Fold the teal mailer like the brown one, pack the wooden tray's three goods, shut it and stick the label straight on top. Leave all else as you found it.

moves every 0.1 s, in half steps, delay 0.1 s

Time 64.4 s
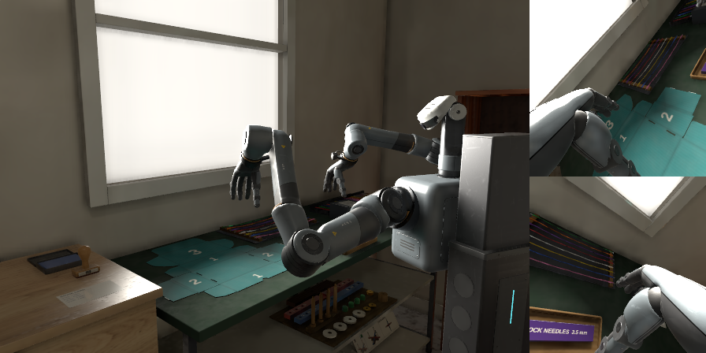C510 R572583642500600499462501592096t517487622i529606624m506607625r482607621e669543637 L493572560501600500537500407096t517513622i529394623m506393625r482393621e526585478

hold
R500498500 L500498500
R500492500e500492500 L500492500e500492500
R500482500e500482500 L500482500e500482500
R500472500e500472500 L501474498e501474498
R501466498e500466500 L503466500e501466498
R501460498e500460500 L502458501e499460502
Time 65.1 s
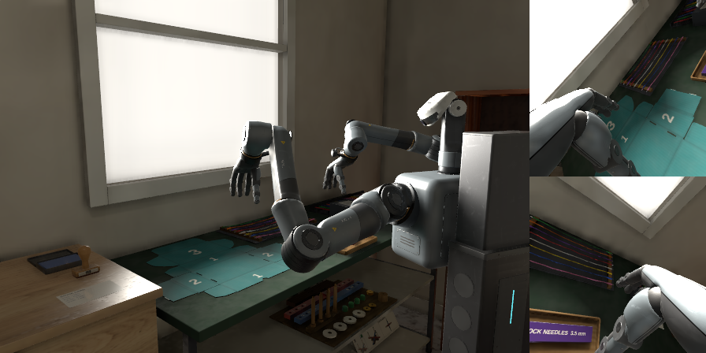C510 R572578642500600499462501592096t517487622i529606624m506607625r482607621e669538637 L493567560501600500537500407096t517513622i529394623m506393625r482393621e526580478

R502452501e500456500 L500452500e497456503
R502448501e500454500 L500450500e497452503
R500450500e500454500 L500448500e499452502
R500454500e500454500 L500454500e500454500
R500456500e500454500 L500454500e500454500
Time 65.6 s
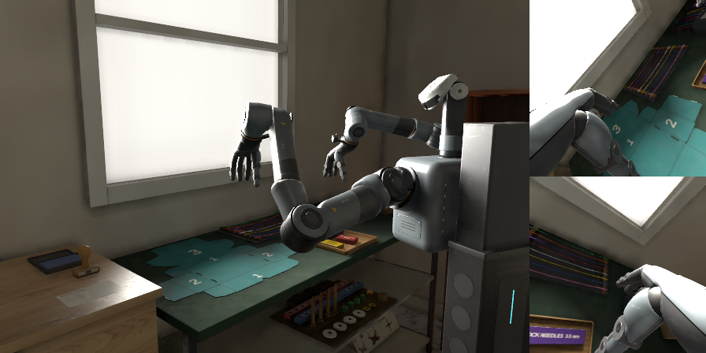C510 R572566642500600499462501592096t517487622i529606624m506607625r482607621e669528637 L493555560501600500537500407096t517513622i529394623m506393625r482393621e526569479

R500456500e500456500 L500456500e501456498
R500456500e500456500 L500456500e501456498
R500456500e500456500 L501456498e501456498
R500456500e500456500 L501456498e500456500
R501456498e500456500 L500456500e499458502
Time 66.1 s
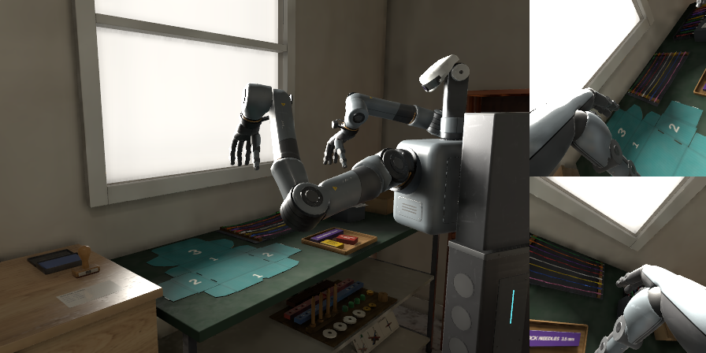C510 R572554642500600499462501592096t517487622i529606624m506607625r482607621e669515637 L493543560501600500537500407096t517513622i529394623m506393625r482393621e526557479

R501454498e501456498 L500454500e499456502
R502460501e500460500 L500460500e500460500
R502462501e500460500 L500462500e500460500
R500460500e500460500 L502460501e500460500
R500462500e500462500 L502462501e501462498
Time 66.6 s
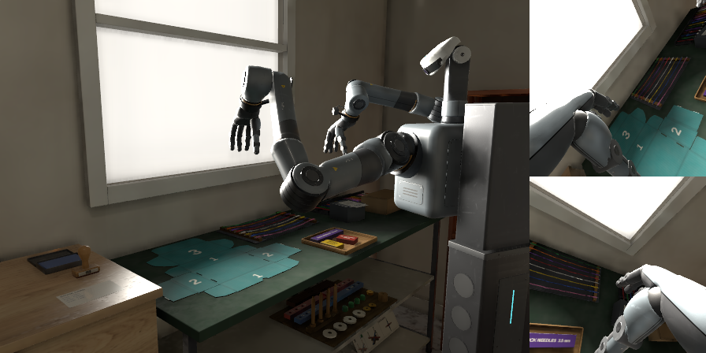C510 R572541642500600499462501592096t517487622i529606624m506607625r482607621e669502637 L492530560501600500537500407096t517513622i529394623m506393625r482393621e525543479

R500460500e500462500 L500460500e500460500
R500462500e500462500 L500462500e500462500
R500462500e500462500 L501462498e500462500
R500464500e500462500 L501462498e501464498
R500462500e500462500 L500462500e500464500
